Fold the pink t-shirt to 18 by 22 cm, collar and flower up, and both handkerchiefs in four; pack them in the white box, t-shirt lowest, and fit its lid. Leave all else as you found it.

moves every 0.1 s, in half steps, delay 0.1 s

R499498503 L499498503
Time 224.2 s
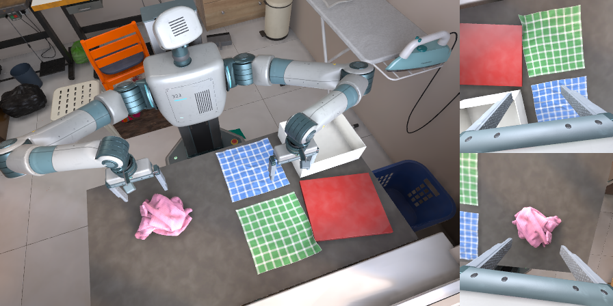C558 R413712345500600500404500471128e330660353 L540722368500600500404500471128e597668430

R501498502
R504498502 B500499500
R505498502 B500497500
R508498502 B499495500
R511500503 L498498501 B499494500
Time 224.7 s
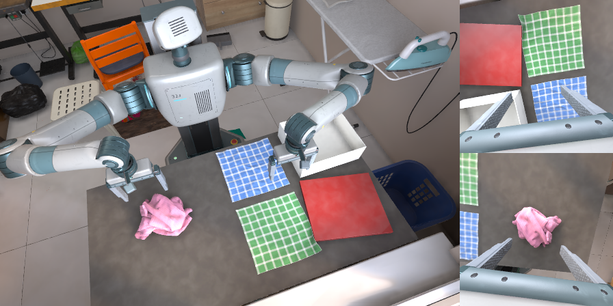C558 R413712345500600500404500471128e330660353 L539722368500600500404500471128e596668430

R515498506 B499493500
R519498505 B499492500
R522498506 B499491500
R525500507 B499490500
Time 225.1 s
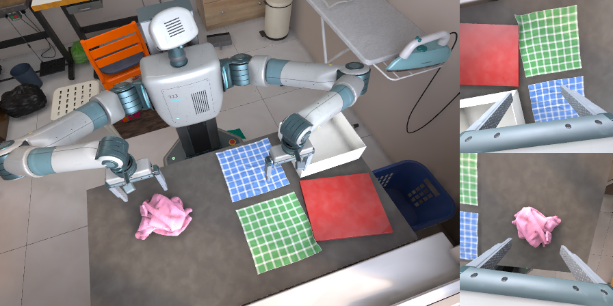C558 R413712345500600500404500471128e330659351 L536722367500600500404500471128e592668429

R526500506 B499488500
R529498507 B499487500
R529498507 B498487500
R532498507 B498486500
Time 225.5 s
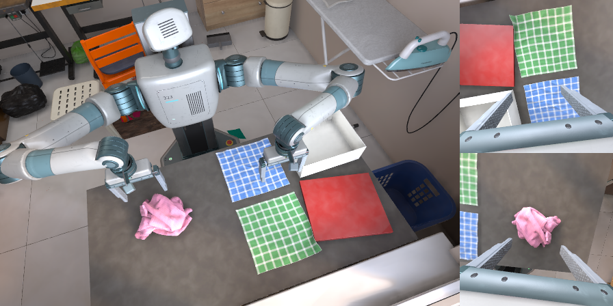C558 R413712345500600500404500471128e329658348 L531722366500600500404500471128e588668428

R535498510 B498485500
R534498508e536490486 B498484500
R536500507e537486488 B498484500
R537498509 B499484500
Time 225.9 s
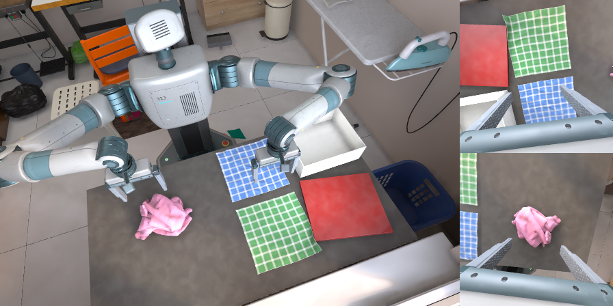C558 R412712345500600500404500471128e329656344 L524722365500600500404500471128e580668427

R540498510 B499484500
R540498510 B498484500
R539498508 B498483501
R537498509 B498483500
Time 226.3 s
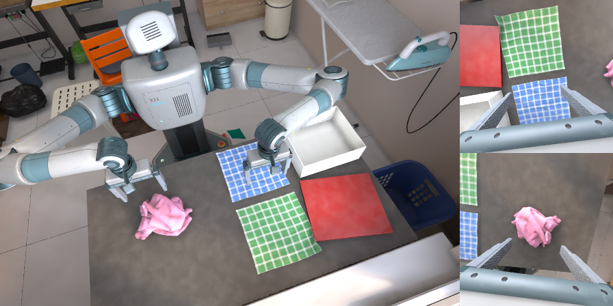C558 R413712345500600500404500471128e329654341 L518722364500600500404500471128e575668426

R537498509 B498484500
R537500509 B498485500
R537498509 B498485500
R536500507 B498485500
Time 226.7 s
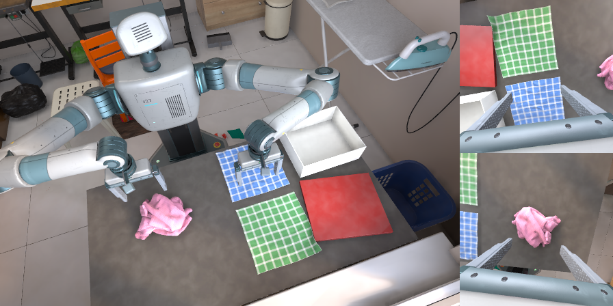C558 R413712345500600500404500471128e329653338 L511722363500600500404500471128e568668425

R532498507e534492495 B499486500
R530500508 B499487500
R529498507 B499488500
R527498508 B498489500
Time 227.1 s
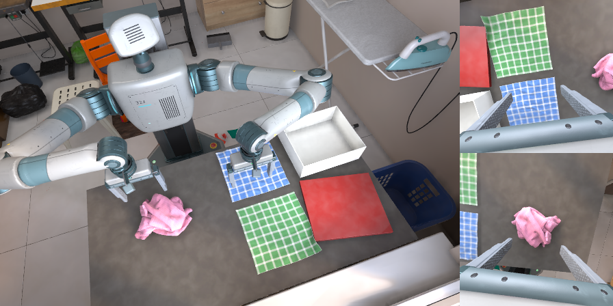C558 R413713345500600500404500471128e329651335 L504722361500600500404500471128e560668423

R524498505 B499490500
R522498506 B499491500
R518498504 B499492500
R514498504 B499494500
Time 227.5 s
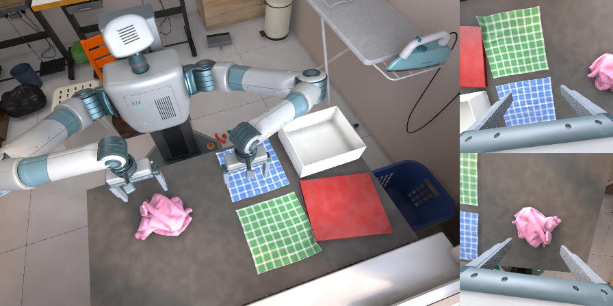C558 R413712345500600500404500471128e329651334 L500722361500600500404500471128e556668423

R510498506 B500495500
R509500504 B500496500
R505500502
hold
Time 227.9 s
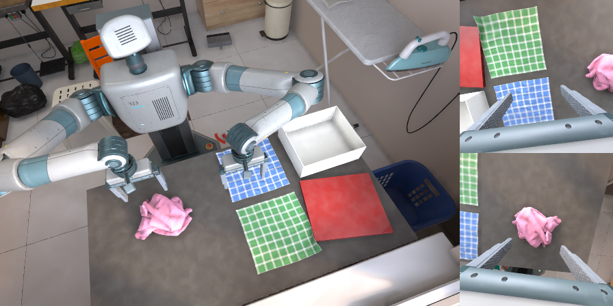C558 R413713345500600500404500471128e330651333 L498722360500600500404500471128e555668422

hold
hold
L498496501
R498500501e501500497 L498490501e498494497
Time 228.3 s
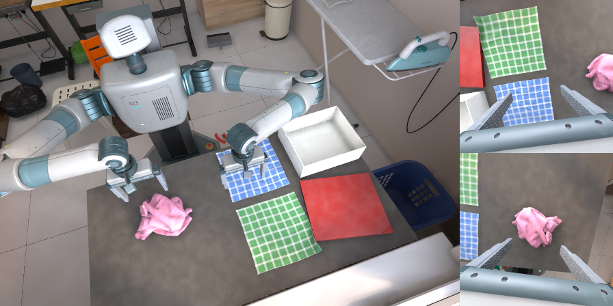C558 R414712345500600500404500471128e330651333 L499722360500600500404500471128e555668422

Re502498495 L498484501e498488497
Re502494495 L498478501e498480497
R497500502e501492493 L498474501e498476497
Re501488493 L497468502e498470497
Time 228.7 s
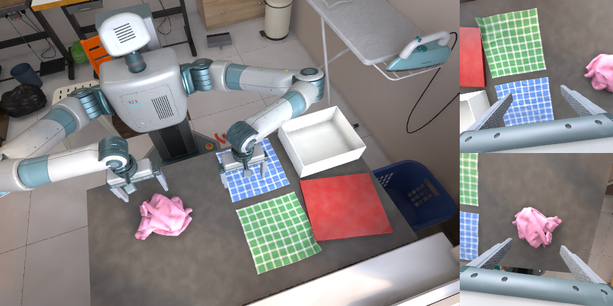C558 R414713345500600500404500471128e330650333 L499719360500600500404500471128e555666422

Re501486490 L497462502e500466496
Re501484490 L497458502e500462496
Re501484490 L499454503e499458498
Re501484490 L499452503e499456498
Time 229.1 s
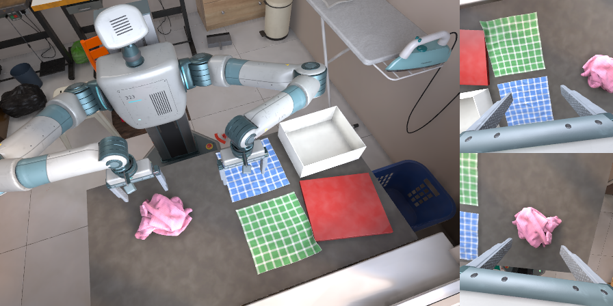C558 R414713345500600500404500471128e330647331 L498713360500600500404500471128e555660422

Re503482489 L498448501e498452497
Re503480489 L498446501e498450497
Re504480491 L498446501e498450497
Re504482491 L498446501e498452497
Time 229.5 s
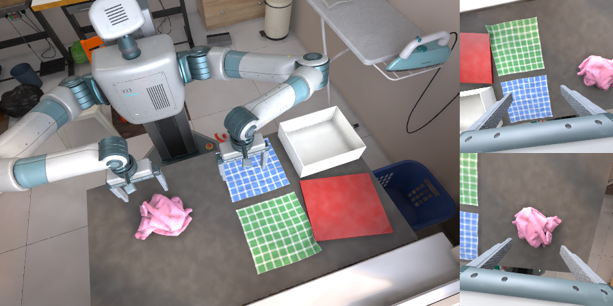C558 R413713345500600500404500471128e330642329 L499703360500600500404500471128e555648422

Re504484491 L498446501e498452497
Re504482491 L498446501e498452497
Re504482491 L498448501e498452497
Re505482493 L497452502e498452497
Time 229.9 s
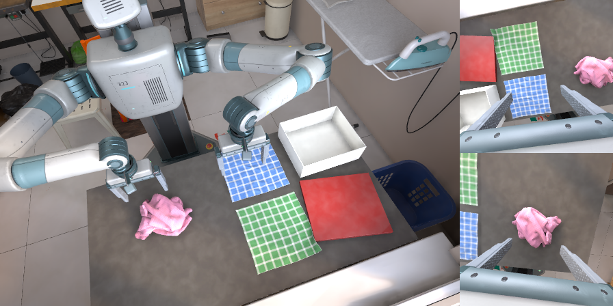C558 R413713345500600500404500471128e331640328 L499694360500600500404500471128e555642422

Re503484494 L498456504e498456497
Re503484494 L499460503e501460497
Re503486494 L498462501e500466496
L498468501e501472497
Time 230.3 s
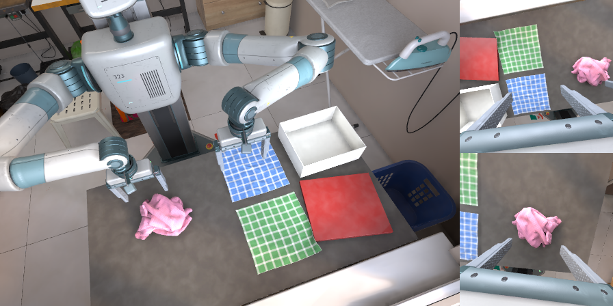C558 R414713345500600500404500471128e331635327 L499686360500600500404500471128e555632422

R498498501 L497474502e498478497
Re502496499 L498480501e498482497
L498484501
hold
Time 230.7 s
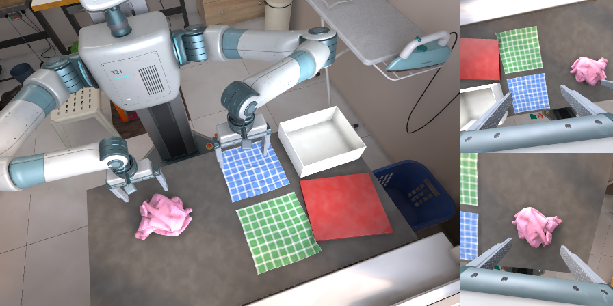C558 R414713345500600500404500471128e332634326 L499682360500600500404500471128e555628422

hold
hold
R490510503500492500488
R484524504500482500476
R478534506500476500500
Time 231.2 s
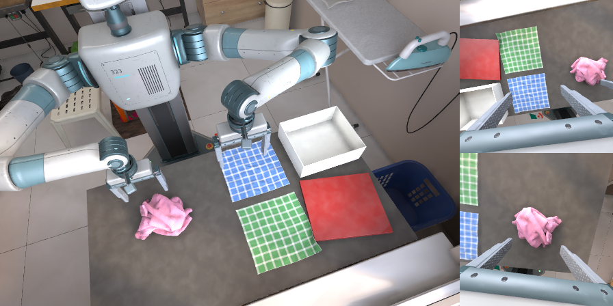C558 R413714345500600500405500468108e331635326 L499682360500600500404500471128e555628422

R478536506500474500488
R478538506500474500500
R478538506500474500489
R478538506499476498500
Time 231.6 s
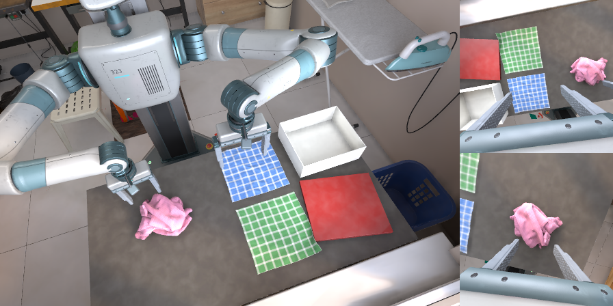C558 R410720346500600500410500455092e328639326 L499682360500600500404500471128e555628422

R476538507499476498488
R476538507500474500500
R478538506500474500488
R478538506500474500500e485520502
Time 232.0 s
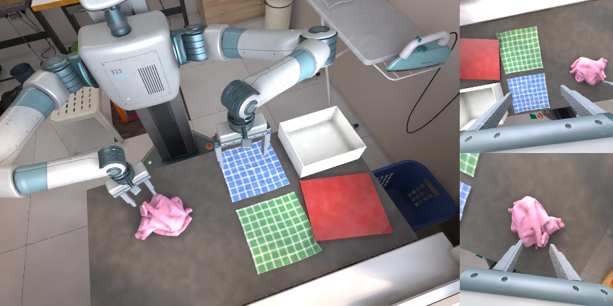C558 R405728347500600500420500440057e324645326 L499682360500600500404500471128e555628422

R478536506500476500488
R478536506500476500500
R481534506499476498500
R484524504
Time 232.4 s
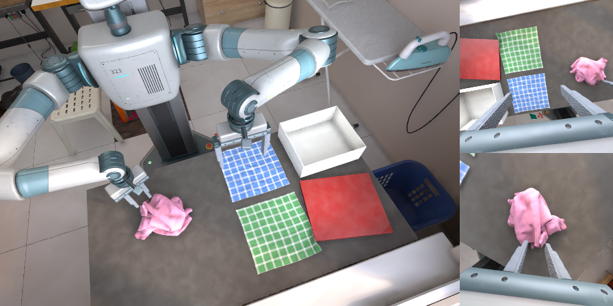C558 R402735348500600500430500429045e321649327 L499682360500600500404500471128e555628422

R490510503500492500500
R497502502
hold
hold
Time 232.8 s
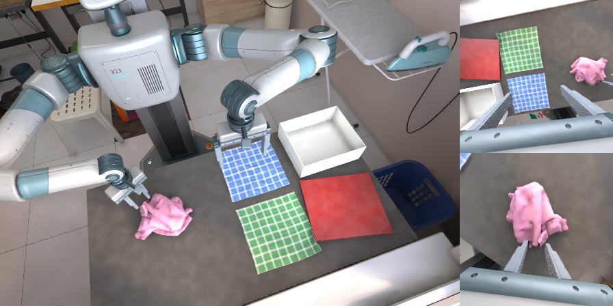C558 R400737348500600500434501425045e320650327 L499682360500600500404500471128e555628422

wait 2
R498496501
hold
R497496502
hold
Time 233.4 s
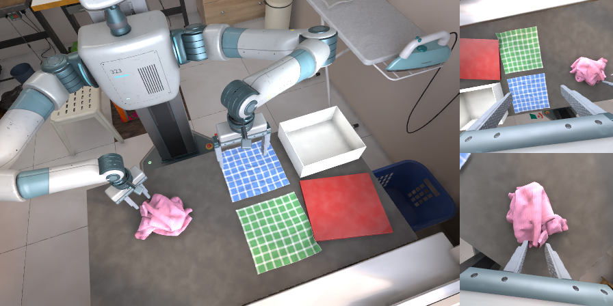C558 R400737348500600500434500425045e320650327 L499682360500600500404500471128e555628422

hold
hold
R499508503500500500494
R498518505500500500487
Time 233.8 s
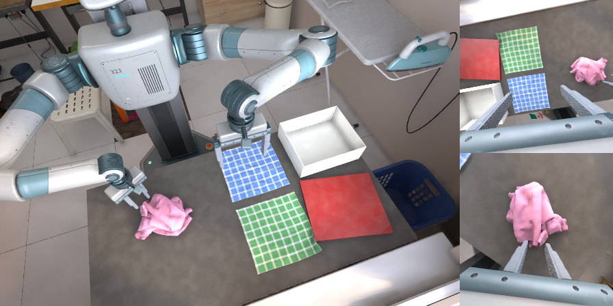C558 R400737348500600500434500425039e320650327 L499682360500600500404500471128e555628422

R499526507
R498526505
R498526505
R498524504
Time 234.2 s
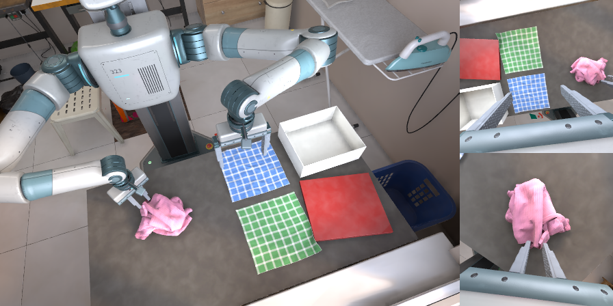C558 R400742349500600500434500425032e321653327 L499682360500600500404500471128e555628422

R499524503
R498522501
R498524501
R498522501
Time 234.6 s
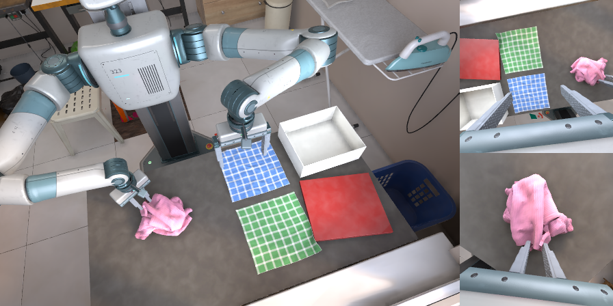C558 R400746349500600500434500425032e321656327 L499682360500600500404500471128e555628422

R498514501
R498506501
hold
R499500503500500500492
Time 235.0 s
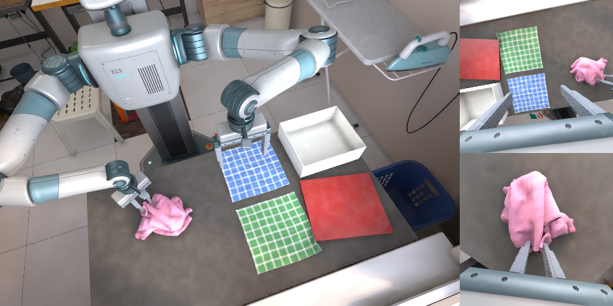C558 R400749349500600500434500425032e321658327 L499682360500600500404500471128e555628422

hold
hold
R498498501
R498498501499500498492
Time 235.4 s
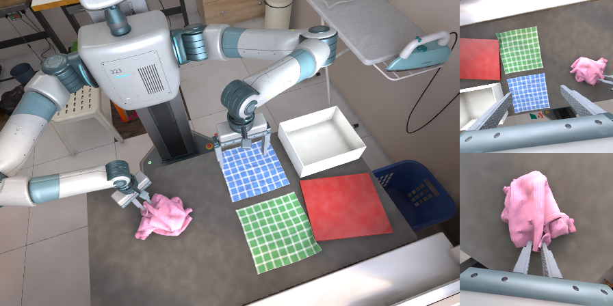C558 R400749349500600501434500425024e321658327 L499682360500600500404500471128e555628422

hold
hold
hold
R498498501500500500493
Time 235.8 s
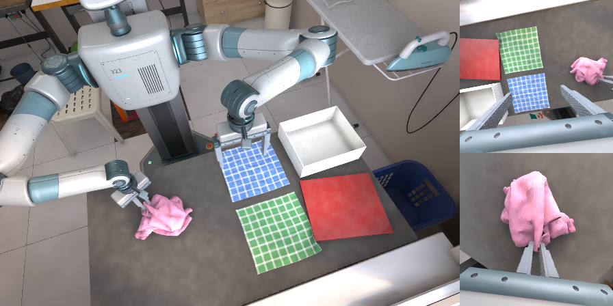C558 R400749349501600500434501425016e321658327 L499682360500600500404500471128e555628422

hold
R498498501498500501495
hold
R499498503500500500500
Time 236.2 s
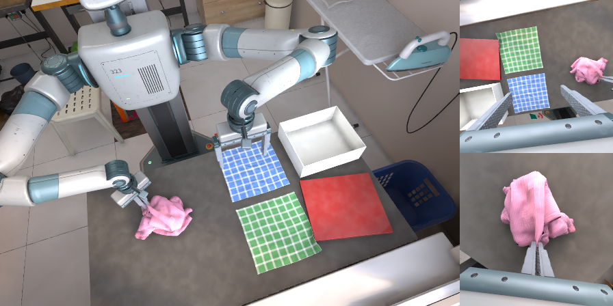C558 R400749349500600500434500425005e321658327 L499682360500600500404500471128e555628422

hold
hold
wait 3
R503474498500502500500
R510450494500506500500e507464496
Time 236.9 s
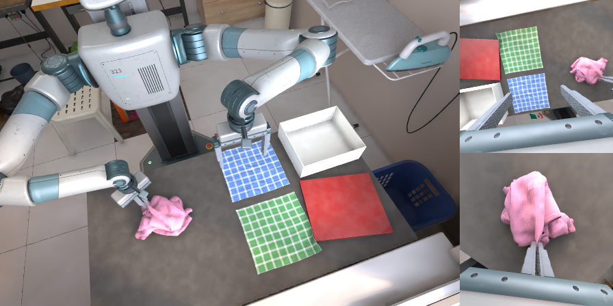C558 R400749349500600500434500425005e321658327 L499682360500600500404500471128e555628422

R516432491500508500500e509450495
R516428491500508500500
R515428489500508500500
R513428490500508500500
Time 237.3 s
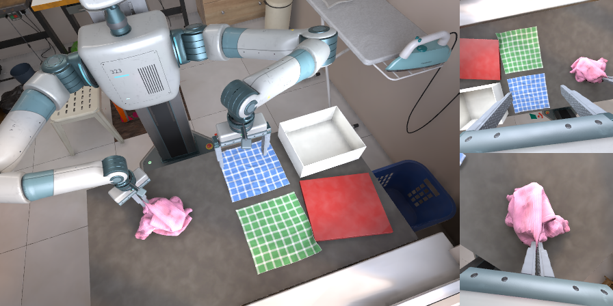C558 R403737347500600500430500428005e323649327 L499682360500600500404500471128e555628422

R514428492500508500500
R516426491500508500500
R516426491500508500500
R516426491500508500500
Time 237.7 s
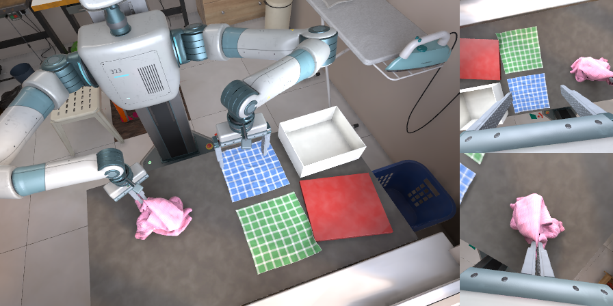C558 R406724345500600500427500432005e324641327 L499682360500600500404500471128e555628422

R516426491497508499500e509450504
R517424490494510497500
R517420490493510495500
R517420490493512495500
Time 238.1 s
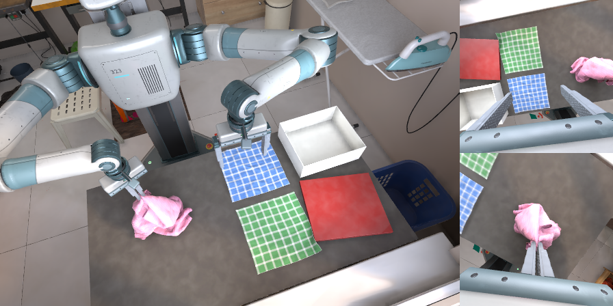C558 R409711343501600498423499436005e326632328 L499682360500600500404500471128e555628422

R517420490493512495500
R519422489493512495500
R520420491493512495500e513448511
R520420491491512496500
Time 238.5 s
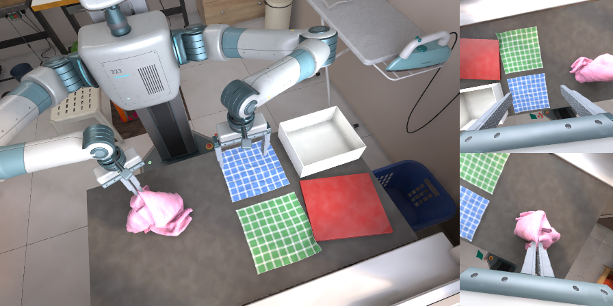C558 R412697341504600493419499441005e327623329 L499682360500600500404500471128e555628422

R520418491491512496500
R518420492490512494500
R517420490493512495500
R517420490493512495500
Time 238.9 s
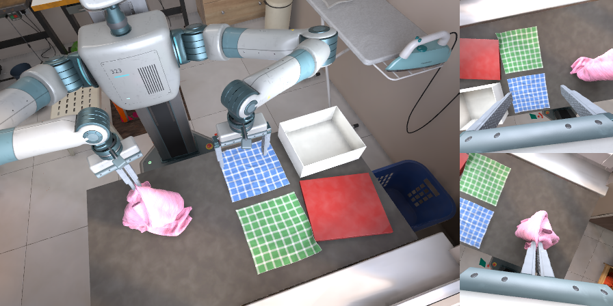C558 R416685339505599488415498447005e329616331 L499682360500600500404500471128e555628422

R517420490493512495500e513452518
R519418489490512494500e514450520
R518418492490510494500e514452520
R518418492491510496500e517456518
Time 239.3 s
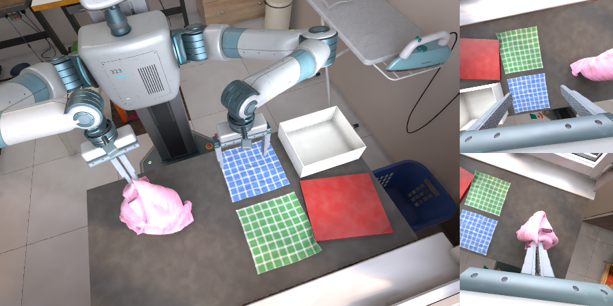C558 R420669337508598482411498454005e331605335 L499682360500600500404500471128e555628422

R517420490491512496500e518456520
R517420490493512495500e518458520
R517420490492512493500e517458522
R517418490490512494500
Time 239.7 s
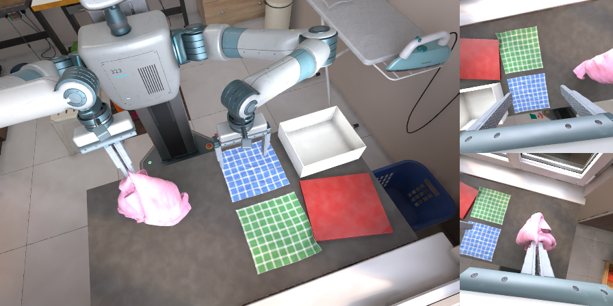C558 R424654335509597477408499460005e334597339 L499682360500600500404500471128e555628422

R517418490491512496500
R517418490491512496500
R517418490491512496500
R516424491492512493500
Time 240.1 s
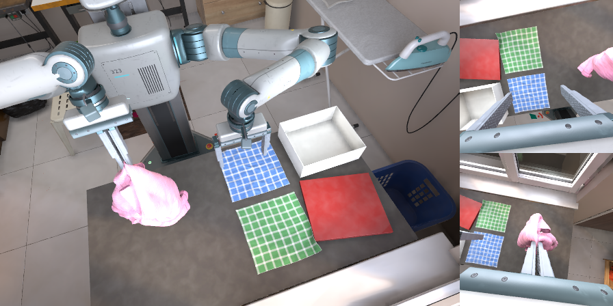C558 R427640333509595471406499467005e338589344 L499682360500600500404500471128e555628422

R510448494
R503474498496504498500 L497498502
hold
hold
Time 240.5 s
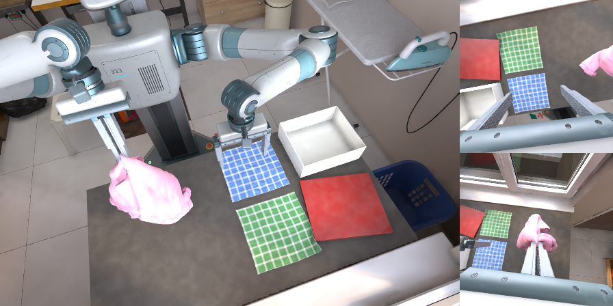C558 R429632332510594467404500471005e340587346 L499682360500600500404500471128e555628422

R497498502
hold
hold
hold
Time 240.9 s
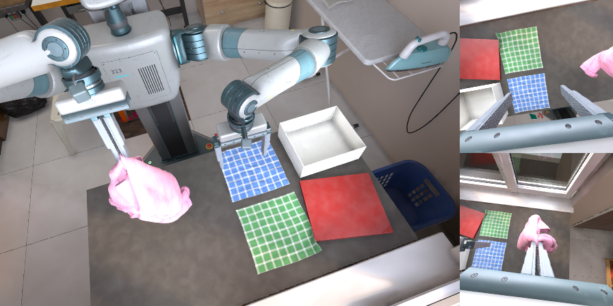C558 R429632332510594467404500471005e340586346 L499682360500600500404500471128e555628422

R495498503
hold
hold
hold
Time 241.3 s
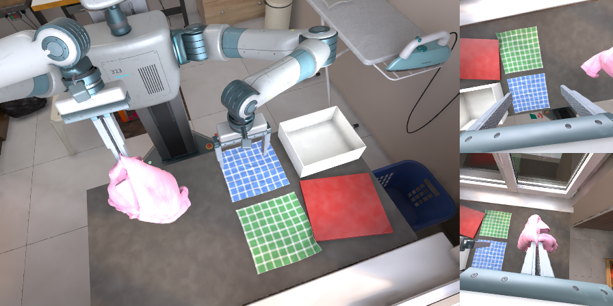C558 R429632332510594467404500471005e340586346 L499682360500600500404500471128e555628422

hold
hold
hold
hold
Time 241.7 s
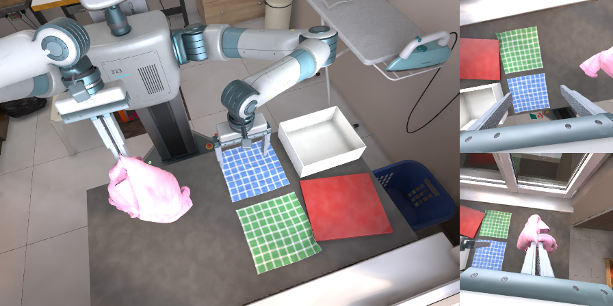C558 R429632332510594467404500471005e340586346 L499682360500600500404500471128e555628422

hold
hold
hold
hold
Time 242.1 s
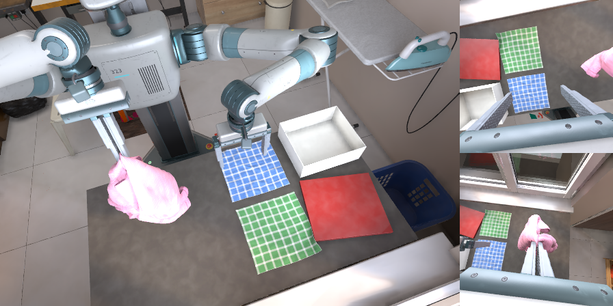C558 R429632332510594467404500471005e340586346 L499682360500600500404500471128e555628422

hold
hold
hold
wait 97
L493500499490508503500
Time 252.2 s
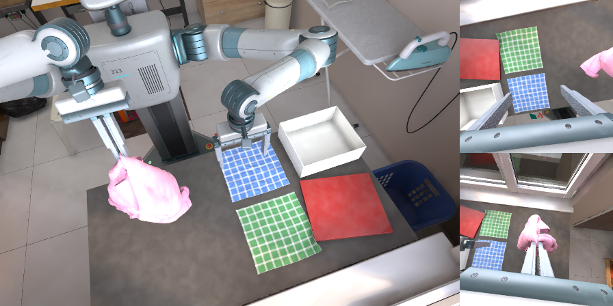C558 R429632332510594467404500471005e340586346 L499682360500600500404500471128e555628422

L489504497481516506500
L486506496473520509500
L486506496469522511500
L486506496469522511500
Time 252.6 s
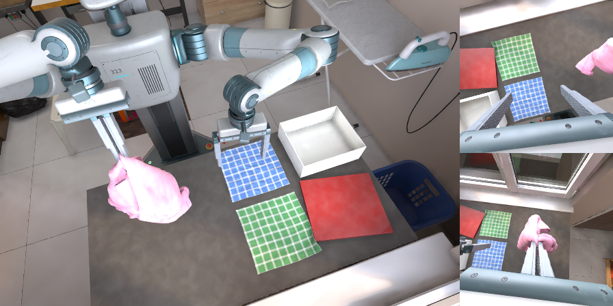C558 R429632332510594467404500471005e340586346 L497683360496599489402493480128e557630427

L486506496471522510500
L485504494471520510500
L485504494471520510500
L484504495471522510500
